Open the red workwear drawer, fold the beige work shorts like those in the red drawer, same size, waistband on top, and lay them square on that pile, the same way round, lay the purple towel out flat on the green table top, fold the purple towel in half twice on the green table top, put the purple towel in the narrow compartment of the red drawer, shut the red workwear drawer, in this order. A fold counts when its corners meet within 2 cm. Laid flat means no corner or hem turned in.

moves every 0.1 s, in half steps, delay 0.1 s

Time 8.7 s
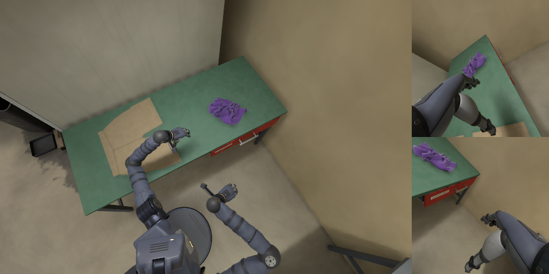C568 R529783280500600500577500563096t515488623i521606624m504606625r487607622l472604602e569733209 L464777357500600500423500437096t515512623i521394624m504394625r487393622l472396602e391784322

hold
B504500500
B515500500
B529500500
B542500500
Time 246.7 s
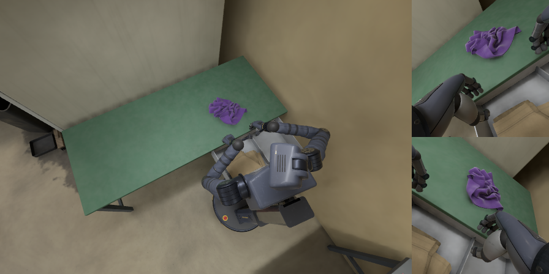C568 R592819394498599487451511587041t514519625i521575625m504575625r487575622l473577609e685773367 L548818371511599492542488410041t515481624i521425625m504425625r487425621l472422609e507808300

R500488552518496502500i500499500m500499500r500499500l500499500 L500474559506526509500e464464560
R501488553519496500500 L497474563506528509500e464462555
R503492550519496500500t501501500 L497478560507528507500e476468544
R506496547517496504500 L496484557507528507500
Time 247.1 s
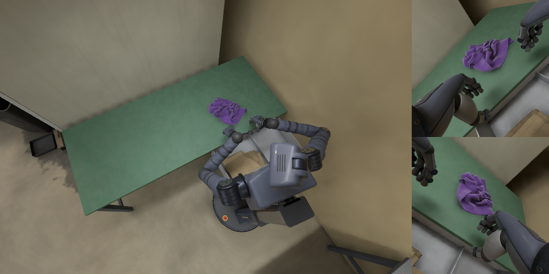C568 R592817406498600500449499586040t515519625i521574625m504574625r487574622l473577609e686771367 L548813384503600495524494403041t515481624i521425625m504425625r487425621l472422609e501800312

R507498545516494505500 L496488554507528504500t500501500r500499500
R509500544515494507500 L496490554506528502500
R511504543512494508500 L496490554507528500500
R512506541512492508500 L497492553508530498500
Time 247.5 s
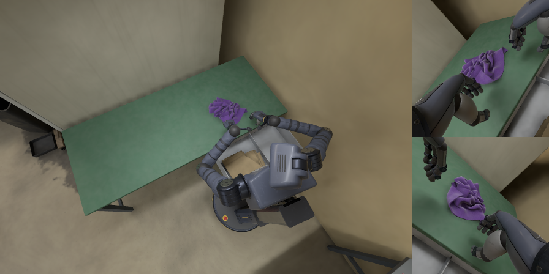C568 R594817416493599510445488583039t515520625i521574625m504574625r487574622l473577609e688770366 L547811396500600499503499400042t515482624i521425625m504425625r487424621l472422609e498796317

R513506539512492508500i500499500m500499500r500499500l500499500 L498494551507530497500i500499500m500499500l500499500
R511506538512492508500 L497494548506528499500
R509508537512492508500 L498496547507528500500
R508508536511492509500 L499498545507530500500
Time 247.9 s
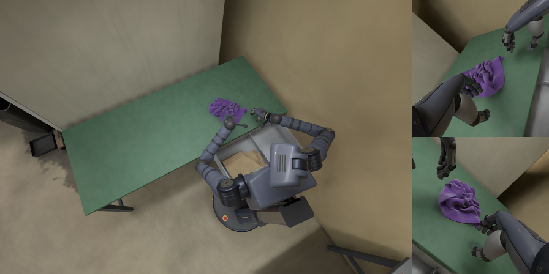C568 R596819425487598517441478578038t515520625i521573625m504573625r487574622l473576609e691768365 L547810407501600503481503402043t515482624i521424625m504424625r487424621l472422609e496791322

R505508537509492508500 L498498544506530499500
R500508536509492508500 L499500542504530498500
R499510535511492509500 L498504539504530498500
R497512534511492509500 L497506538504528498500
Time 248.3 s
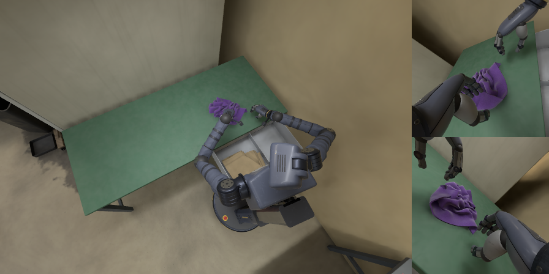C568 R596821433480595523438469572038t515520625i521573625m504573625r487574622l473576609e690768365 L547810416502600505459506409043t515482624i521424625m504424625r487424621l472422609e495787327

R498512532511492509500 L496508536504528498500
R499510528509494508500 L499508528504524498500
R498508522507494507500 L500508522503520499500
R496504514505496503500 L500506514501514498500
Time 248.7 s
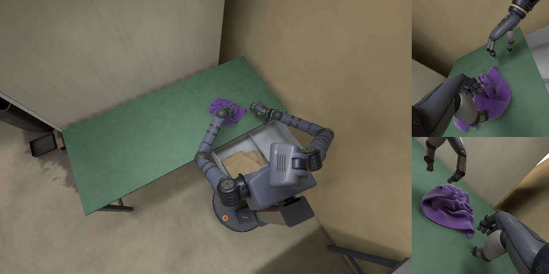C568 R596823439473592528436461567038t515520625i521573625m504573625r487574622l473576609e689770365 L546812423505600507443508418043t515482624i521424625m504424625r487424621l472422609e496783330

R497502508503498502500 L499502509501508498500
hold
hold
hold
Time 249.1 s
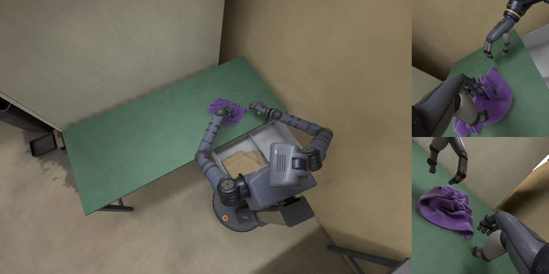C568 R595823440471591529436459565038t515520625i521573625m504573625r487574622l473576609e688770366 L546812424506600507441509420043t515482624i521424625m504424625r487424621l472422609e497782331

Lt500501500i500498501m500501500
Lt500507501i499491502m500509497r500506498l500501500
Lt500518501i497481501m500525479r501522488l503516497
Lt500525499i495476498m501530459r502533468l506534482
R500500500 Lt500522498i495481497m502520461r502528454l506536460
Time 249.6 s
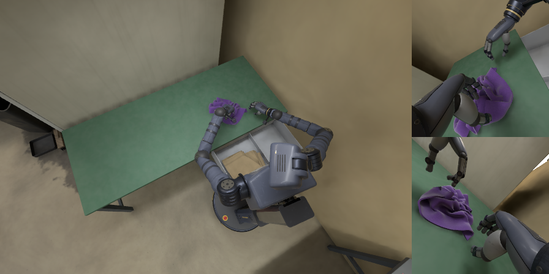C568 R595823440472591529436459565038t515520625i521573625m504573625r487574622l473576609e688770366 L546812424506600507441509420057t515499625i518404626m505450602r488448606l476442604e497783331

Lm501507477r501511463l503521458
Li499497499m501500489r501502480l501504475
Lm500500494l500499489
Lm500500496r500500498l500499496
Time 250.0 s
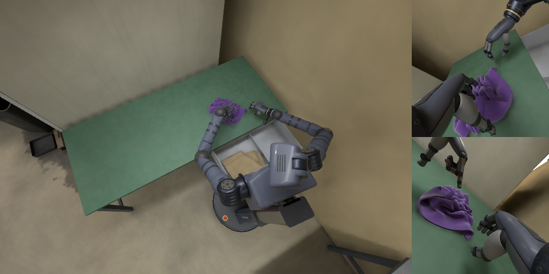C568 R595823440472591529436459565038t515520625i521573625m504573625r487574622l473576609e688770366 L546812424506600507441509420071t515512623i515395624m506456576r490460568l479462563e497783331

Lr500500498l500499497
Rt500499500i500502501
Rt500493501i499510502m500492496r500495498l500499500
Rt500481501i497521501m501478479r501480486l502485496
Rt500473499i495526498m502472461r502469467l506467481
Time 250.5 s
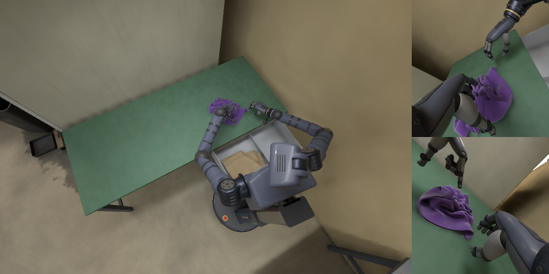C568 R595823440472591529436459565043t515516625i521581627m504567622r487569620l473574609e688770366 L546812424506600507441509420071t515512623i515394624m506457574r490460566l478461560e497783331

Rt500476497i495521496m501482458r502474454l506467463
Ri498511497m501493477r501489463l502482460
Ri499504499m500498492r501499480l501496474
Rm500500496l500501488
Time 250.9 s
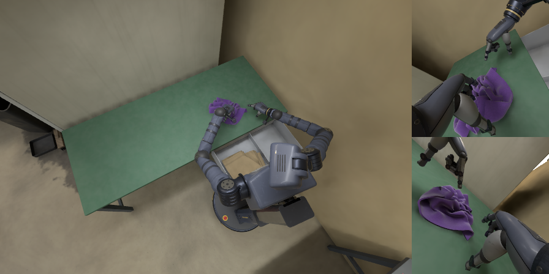C568 R595823440472591529436459565070t515489623i516605624m506543579r490539570l478538568e688770366 L546812424506600507441509420071t515512623i515394624m506457574r490460566l478461560e497782331

hold
Rr500500499l500501497
Ri500499500
R497500501 L500502500499500502500
R496500502500502500500t500502501i500499501 L501502503t500499501i500502501
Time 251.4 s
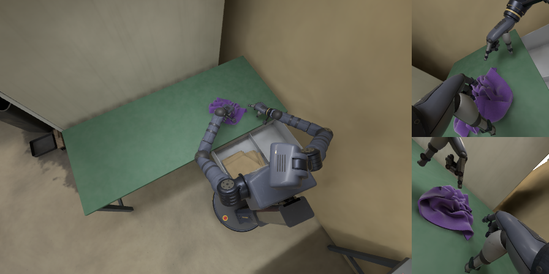C568 R595823440472591529436459565071t515488623i515605624m506543575r490540566l478539560e688770366 L546812424505600507441509420071t515512623i515394624m506457574r490460566l478461560e497782331

R492500505498504499500 L501504506499498502500
R490500505498506499500t500503501i500497501 L502506508497498501500t500494502
R487500508498508499500 L503506509496498502500t500484504i500513504m500500498r500499498l501500499
R485500509498508499500t500502501i500499501 L505508510495498504500t500494502i500507502m500499500r500499500l501500500
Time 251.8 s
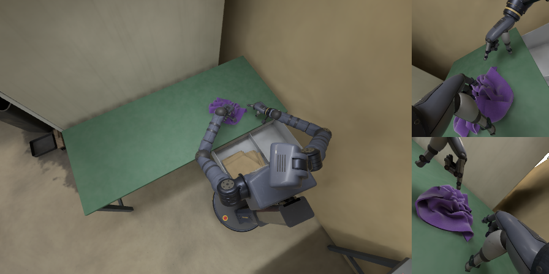C568 R594823441473592529438460568067t515490624i515601625m506543575r490540566l478539560e686773366 L547813425504600505441507419066t515508624i515397624m506457574r490460566l478461560e498781333

R486500510498508499500t500511503i500491502m500500498r500500498l501500499 L504508512495498504500t500488502i500514503m500500498r500499498l500500498
R486500510499510497500t500503500i500499500m500500499r500501500l501500500 L504508512495496504500t500503498i500499499m500500501r500500501l500500501
R485502509498510499500t500508501i500493501r500500499 L504508512495496504500
R485500509498510499500t500518502i500482502m500500497r500501498l500500498 L502510511495496504500t500505498i500496498
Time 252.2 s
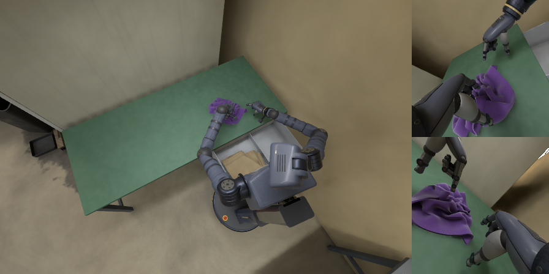C568 R591824443476592530443462572058t515497625i515596626m506543574r490540566l479540559e682777367 L547815427501600501443502418052t515499626i515408627m506457573r490460565l479461559e502779336

R486500510498510499500t500501499i500499499m500500501r500500501l500499500 L501508513495498504500
R485500512499512497500t500496498r500500501 L501510513495496504500t500487501i500512501m500500499r500500498l500500498
R485502512498512496500i500509498l500500501 L502510511495496504500t500497500i500502500m500500501r500501500l500501500
R486504510497514498500t500501499i500499499 L503512509494496506500t500497499i500502499m500500501r500500501
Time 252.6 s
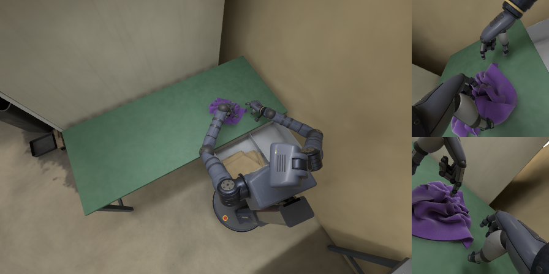C568 R588824446480593530448464577052t515501625i515593626m506543574r490540566l479539559e676781368 L548817430499600497445497416047t515496625i515411626m506456574r490460565l479461559e505777339

R489504510498514499500t500504500 L502512508492496505500t500499499i500500499r500500501l500500501
R491504506497514498500t500505500i500491500e478512505 L500512507492496505500t500496500i500503500
R495502508497516498500t500505500i500495500e480508506 L498510506494496506500t500494500i500505500
R496504507497516498500t500505500i500495500 L501508503494496506500t500495500i500505500
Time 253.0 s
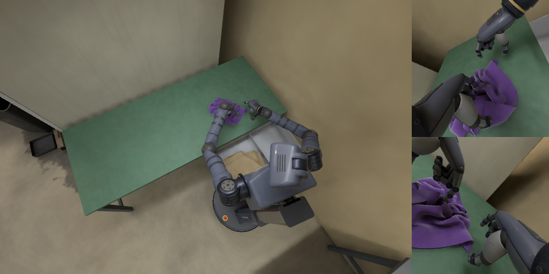C568 R586825448484594530456466583045t515505624i515587626m506543575r490540566l479539559e671783369 L548820432495600492448490415045t515494624i515412626m506457575r490460566l478461560e509775342

R497506505497514498500t500505500i500496500 L499508502493498503500t500496500i500504500e504484512
R497506505497514498500t500504500i500495500 L498508503493498503500t500496500i500505500e503480514
R497508505497514498500t500504500i500496500 L498508503495498504500t500496500i500505500e506482513
R498510506496514500500t500504500i500495500 L501508503495498504500i500505500e508484510
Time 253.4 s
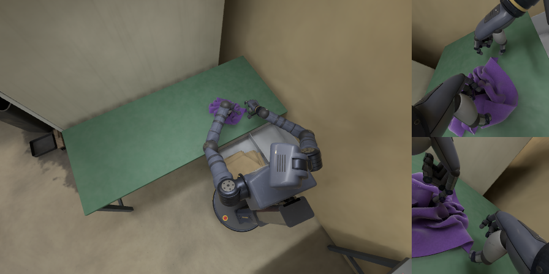C568 R585826449488595528465469589037t515510624i516581626m506543575r490540566l479539559e667786369 L547822432492599487450485415036t515488624i515419625m506457575r490460566l478461560e510771345

R501510506497514498500t500504500 L499508502493498503500t500497500i500504500e508484510
R500510504497516498500t500504500i500496500 L499506502493496503500t500496500i500505500e510484511
R500508504497516498500t500504500 L498506499493496503500t500496500
R501508506497514498500t500504500i500497500 L497506501495498504500t500496500i500504500e508484510
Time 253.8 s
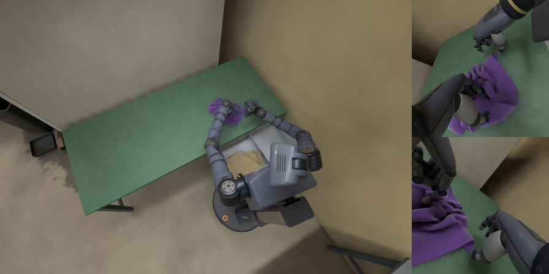C568 R585829450492596527475472593030t515515624i516576626m506543575r490540566l479539559e662788370 L547823432490598482452480414029t515484624i515424626m506457575r490460566l478461560e512768347

R502508504498510499500t500504500 L497506501495500504500t500496500i500502500e506484509
R502506501498508499500i500496500 L500504500496498502500t501489499i501512498m500500498r500500499l501500499e503486507
R502504501t501515497i501484496m500500497r500500498l500500499 Lt500498500i500501500m500500499r499500500l501500500e500490504
R502502501500502500500t500504499i500495499m500500499r499500500l501500500 Lr499500500
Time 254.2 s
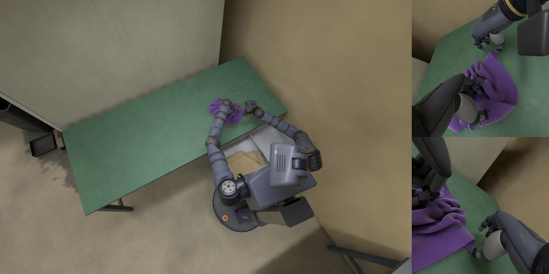C568 R586830451495597525482474595023t515520624i516572625m506543574r490540566l479539559e660789370 L547825432488597479454476415017t515476624i516432625m506457573r490460566l479461559e513765349

Rt500498501i499504501m500500501r500500501l500500501 L498500499m500500501r500500501
Rl500500501
hold
Rt500499500
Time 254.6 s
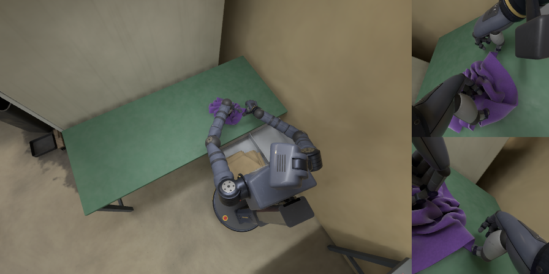C568 R586830451495597526482474595022t515521625i515572626m506543575r490540566l479539560e660789369 L547825432489597479454476415022t515479624i515428626m506457574r490460567l479461560e513765348

Lr500500499
R499504502 L500502500499500502500
R498508503 L500506500496500502500e507488507
R497512505 L502508501496500502500e511484512
R495514508 L502510501493500503500e522486510
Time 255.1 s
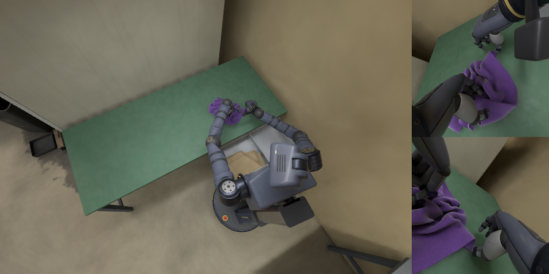C568 R586832451495597525482474595022t515521625i515572626m506543575r490540566l479539560e659790369 L547826432487597477454474415022t515479624i515428626m506457574r490460566l479461560e514763350

R493514510 L502514501493500503500e530488510
R492510512 L502516501493500503500e531486511
R490506515 L501516503495500504500e534486510
R491504513 L501512503e530492510
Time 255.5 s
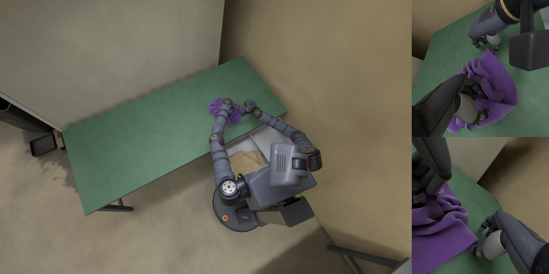C568 R584834454495597525482474595022t515521625i515572626m506543575r490540566l479539560e656790370 L547829432485595472455469416022t515479624i515428626m506457574r490460566l479461560e521760352

R495504508 L500508500497500501500e520492506
R497500505 L500504500
hold
hold
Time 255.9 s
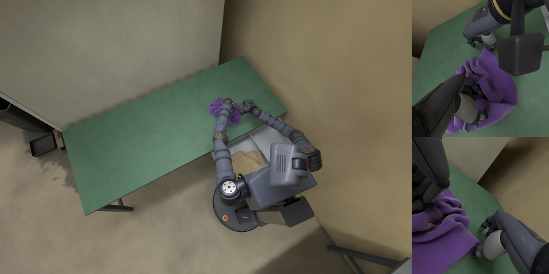C568 R583835456495597525482474595022t515521625i515572626m506543575r490540566l479539560e655790371 L547830433485594471455467417022t515479624i515428626m506457574r490460566l479461560e524759353

hold
hold
R499500497t500502500i500498500 L499500497t500497500i500503500
R500502496t500505500i500496500 L500498496t501491498i501509498m500500498r500500498l500500498
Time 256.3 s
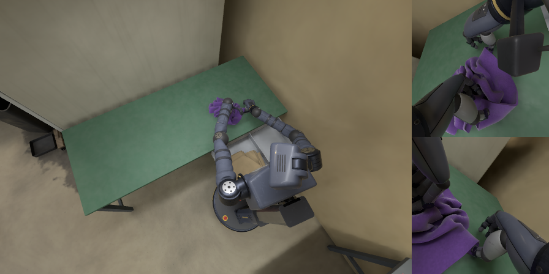C568 R583835456495597526482474595022t515521625i515572626m506543575r490540566l479539560e655790371 L547830433485594471455467417021t515478624i515428626m506457574r490460566l479461560e524759352

R502502494t500511498i501489498m500500499r500500499l500500499 L499498494t500496499i500505499m500499500r500499500l500500499
R502502494t500503500i500496500r499500500l501500500 L499498494t501488497i501512497m500500498r500499498l500500498
R502502494t500505499i500494499 L498498496t500500501i499500500m500500501r500500501l500500501
R502502494t501514496i502485495m500500498r500500497l500500498 L500498496t501488497i502512497m500500499r500500499l500500499
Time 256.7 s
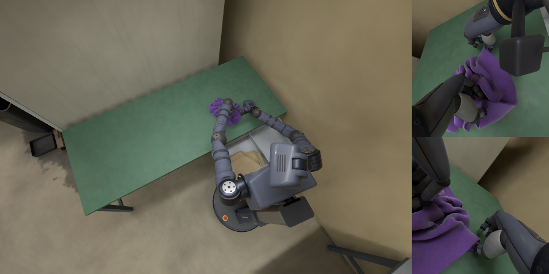C568 R583835454495597526482474595011t515528624i516565625m506543574r490540566l479539560e655791370 L547830432485594471455467417006t516469622i516438623m506457573r490459565l479461558e521760352

R502500494t500501500i500498500m500500501r501500500l500499500 L499498497t502475491i504524490m500500497r500500497l500499498
R500500496t501509498i501491498m500500499r500500499l500500499 L498498496t503471487i505528487r500500497l501499497
R500500496t502521492i503480491m500500497r500501498l500501498 Lt502480492i503519491m500500497r500500497
R500502496t505536481i507466479r500500497l501500497 L498500496t501485495i502515495m500500497r500500497l501499498
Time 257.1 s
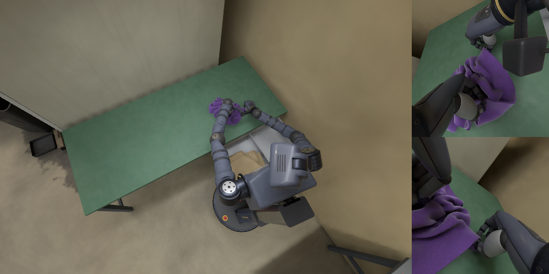C568 R584836453495597526482474595000t516538622i518554623m506543572r490541564l479539558e656791370 L546829431485594471455467417000t516462621i517444622m506456570r490460562l479460556e519760351

R502502494t504533482i506469480m500500497r500500497l501501497 L500498496t500489497i501512496m500500497l500500498
R502500494m500500497r500500497 L499498497t500491498i501511497m500500497r500500497l500500498
R502500494t504532482i506469481m500500497r500500497l500500498 L499498497t500493499i501508498m500500497l500500498
Ri507468480m500500497r500500497l500500498 L498498496t500495499i501506499
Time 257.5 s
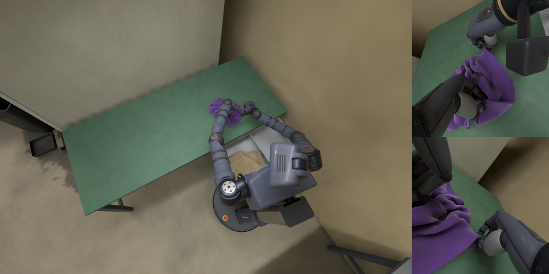C568 R584836452495597526482474595000t516541621i517552623m506543568r490541560l479540555e657791369 L546829430485594471455467417000t516463623i516444624m506456566r490460559l479460553e517761351

R500502496t505533481m500500497l500500498 Lt500497499i501503499m500500501r500500501l500500501e490494501
R500502496t505534480i507467478m500500497r500501498l500501498 L497500498t500502500i500499500m500502504r500501503
R500500496t505535480 Lt499505501i499495501m500500507r500500506l500501505
Rm500501498r499501498l500501499 Lm500499505
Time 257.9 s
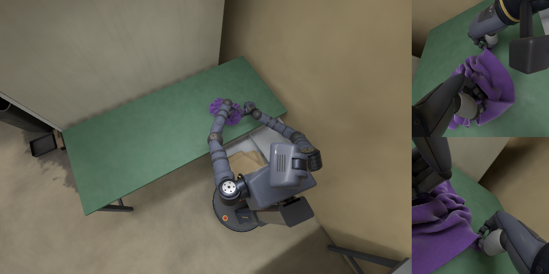C568 R584836451495597526482474595000t516541622i517551623m506543564r490541558l479541552e657792369 L546829430485594471455467417001t516465623i516441625m506458569r490460562l478460555e516760351

Ri507467478l500501499 Lt499503501i499496501m500499504l500500503
Rt505535480i507466478m500501499r500501499 Li500499500r500500502l500500502
Rr500502499 Lm500500502r500500502
Rt505536479i508466477
Ri508465477
Ri508465476
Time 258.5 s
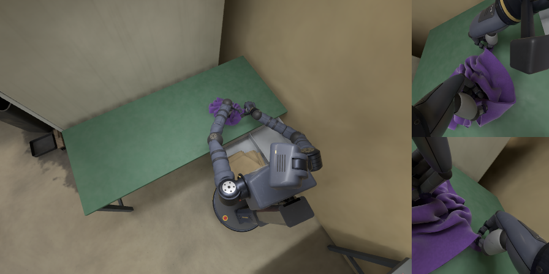C568 R584836451495597525482474595000t516541622i517551624m506545563r490543556l478542551e657792369 L546829430485594471455467417006t515468624i516438625m507456574r490460566l478461559e516760351

hold
Rt505537478 L501498498500502500500
L502498497500504500500t500502500i499498500
L503498495500506500500
L503498495500506500500
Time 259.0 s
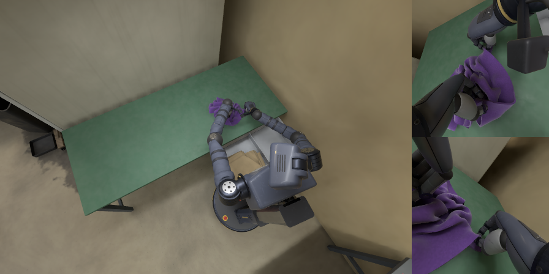C568 R584836451495597525482474595000t516541622i517551624m506545563r490543556l478542551e657792369 L546829429484594471453467418008t515470624i515437625m507456574r490460566l478461559e515760351

L504498493500508500500e493494500
L503500492500508500500e490492501
L500500493500508500500
L500502493500506500500t500498500i500501500
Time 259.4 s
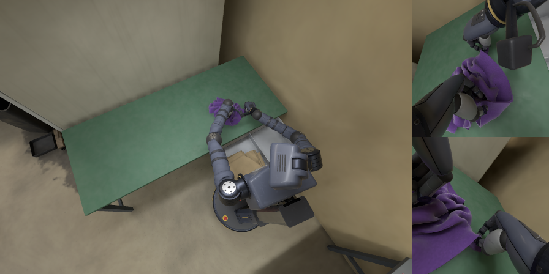C568 R584836451495597525482474595000t516541622i517551624m506545563r490543556l478542551e657791369 L547828428482594473448467421009t515470624i515437625m507456574r490460566l478461559e514759351

L500502493500504500500t500499500
L498504492t500498500
R500500500 L497504493500502500500
hold
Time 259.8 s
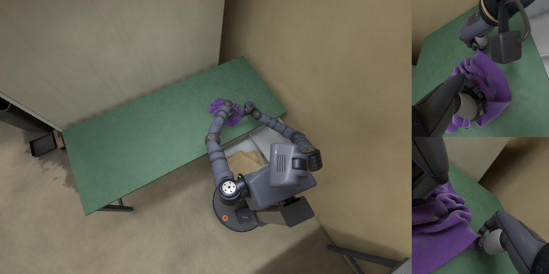C568 R584836451495597525482474595000t516541622i517551624m506545563r490543556l478542551e657791369 L547829427481594473447467422007t515468624i515437625m507456574r490460566l478461559e512760350

L498500499
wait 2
L502496501500502500500t500501500
L502494501500506500500t500504500i500497500
L504488500500510500500
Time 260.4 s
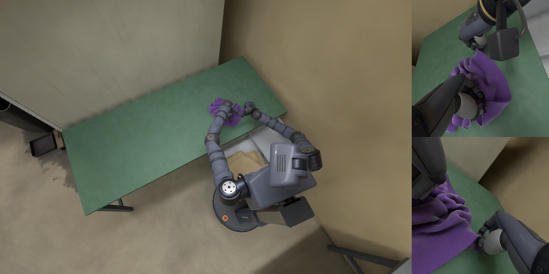C568 R584836451495597525482474595000t516541622i517551624m506545563r490543556l478542551e657791369 L547829427481594473446467423007t515469624i515437625m507456574r490460566l478461559e512760350

L504486500500512500500t501504500i500497500
L504486500500516500500
L502488497500520500500t500502500i499498500
L503490495500522500500i500498500
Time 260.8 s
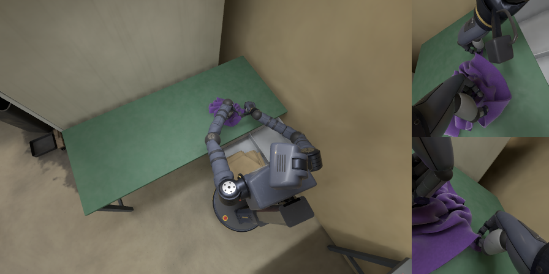C568 R584836451495597525482474595000t516541622i517551624m506545563r490543556l478542551e657791369 L547826427478594475438467429013t515473624i515434625m507456574r490460566l478461559e512758351

L503492492500522500500t500502500i500497500
L504494491500520500500i500498500
L504494491500520500500
L504496491500520500500t500501500i500499500
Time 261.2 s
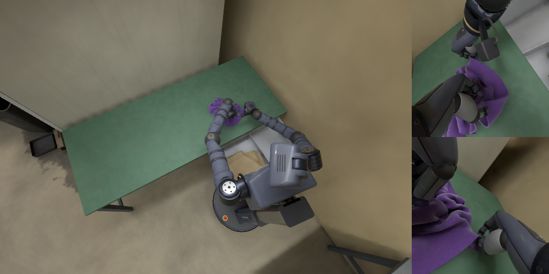C568 R584836451495597525482474595000t516541622i517551624m506545563r490543556l478542551e657791369 L548825425475595479427467439016t515475624i515432625m507456574r490460566l478461559e512758351

L504498491500520500500t500501500
L504500491498520499500
L504502493498520499500
L503502495500518500500
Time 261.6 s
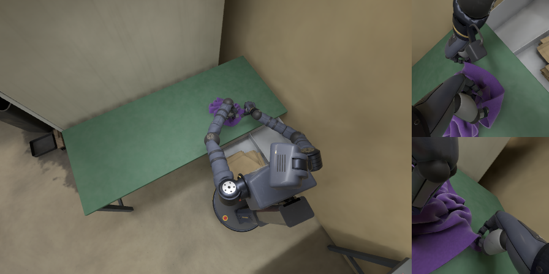C568 R584836451495597525482474595000t516541622i517551624m506545563r490543556l478542551e657791369 L549824424472595483419467451017t515476624i515431625m507456574r490460566l478461559e512759351

L503500495500512500500
L500500496500506500500
hold
hold
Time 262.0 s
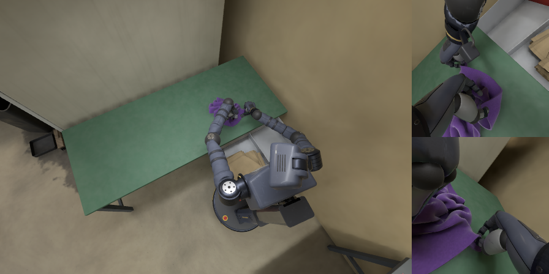C568 R584836451495597525482474595000t516541622i517551624m506545563r490543556l478542551e657791369 L549824423471595486415467458017t515476624i515431625m507456574r490460566l478461559e512759351

hold
L498502499499500502500
L498508499
L497514498498500503500
L496518495497500505500
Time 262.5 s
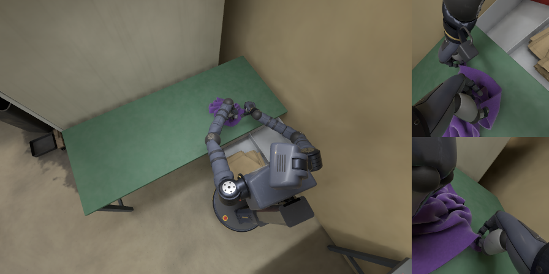C568 R584836451495597526482474595000t516541622i517551624m506545563r490543556l478542551e657791369 L549826423470594485416466458017t515476624i515431625m507456574r490460566l478461559e513759351

L496518495
L497518498
L496516500
L497512498t500499500
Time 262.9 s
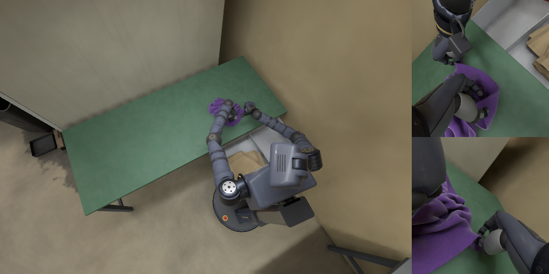C568 R584836451495597525482474595000t516541622i517551624m506545563r490543556l478542551e657791369 L548830422468593484416464459017t515476624i515431625m507456574r490460566l478461559e515761351

Lt500493499i500506499r500500499l501500500
L497500498t500496500i500503500r499500500
L497498498t501492498i501507498
L495498497t502482494i503517494m500500497r500500497l500500498
